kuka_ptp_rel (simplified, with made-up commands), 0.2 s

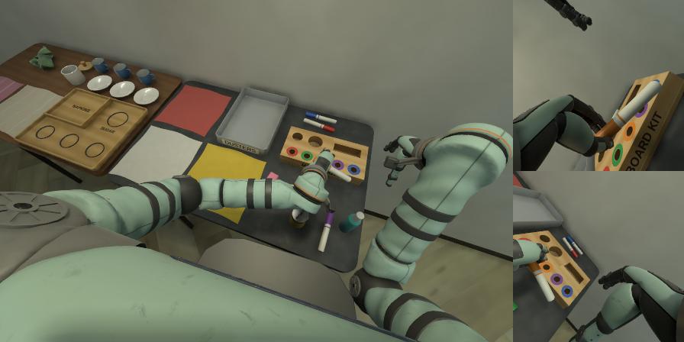R joints 21 -7 5 130 47 -143 52, 422 -201 232, 0 0 -100, 100 0 0, 81, tips 13 -10 103, 18 89 104, 3 90 105. L joints 37 10 -66 93 -5 -86 88, 466 -59 115, 53 6 -85, -82 30 -49, 13, tips 13 -26 105, 18 -51 105, 4 -52 106. Torso joints 341. Base. Head 17 57. Camera 79 20 655, 48 16 -86, 30 -96 -1

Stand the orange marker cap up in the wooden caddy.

L: PTP_REL {A1 2.00, A2 2.28, A3 -2.99, A4 0.83, A5 -2.39, A6 2.64, A7 -2.09}
L: GRIP(0.0)
